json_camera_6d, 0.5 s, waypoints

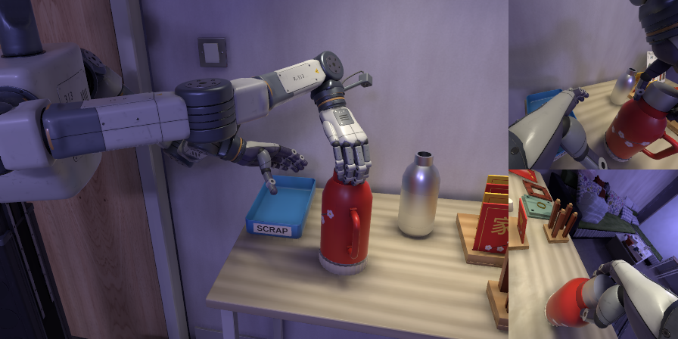R 205 5 942, 5 90 43, 36 38 -85, 55, tips 15 12 124, 21 82 125, 4 83 126, -13 75 121, -28 78 110. L 87 23 1027, 67 74 -7, -51 39 -77, 96, tips 15 30 113, 21 -123 113, 4 -123 114, -12 -124 111, -29 -119 90. Base. Camera 1430, -5 -90 -43
{"right": {"position": [0.205, 0.005, 0.942], "rotation": [0.932, -0.192, 0.308, 0.360, 0.383, -0.851], "gripper": 0.055, "thumb": [0.015, 0.012, 0.124], "index": [0.021, 0.082, 0.125], "middle": [0.004, 0.083, 0.126], "ring": [-0.013, 0.075, 0.121], "little": [-0.028, 0.078, 0.110]}, "left": {"position": [0.087, 0.023, 1.027], "rotation": [0.540, -0.546, -0.640, -0.509, 0.394, -0.766], "gripper": 0.096, "thumb": [0.015, 0.030, 0.113], "index": [0.021, -0.123, 0.113], "middle": [0.004, -0.123, 0.114], "ring": [-0.012, -0.124, 0.111], "little": [-0.029, -0.119, 0.090]}, "base": [0.000, 0.000, 0.000]}

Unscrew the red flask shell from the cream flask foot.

{"right": {"position": [0.204, 0.008, 0.945], "rotation": [0.386, -0.405, 0.829, 0.921, 0.126, -0.368], "gripper": 0.040, "thumb": [0.018, 0.058, 0.109], "index": [0.020, 0.054, 0.119], "middle": [0.005, 0.068, 0.122], "ring": [-0.011, 0.070, 0.120], "little": [-0.027, 0.078, 0.110]}, "left": {"position": [0.086, 0.023, 1.026], "rotation": [0.539, -0.546, -0.641, -0.509, 0.394, -0.765], "gripper": 0.096, "thumb": [0.015, 0.030, 0.112], "index": [0.021, -0.123, 0.113], "middle": [0.004, -0.123, 0.114], "ring": [-0.012, -0.124, 0.111], "little": [-0.029, -0.120, 0.089]}, "base": [0.000, 0.000, 0.000]}
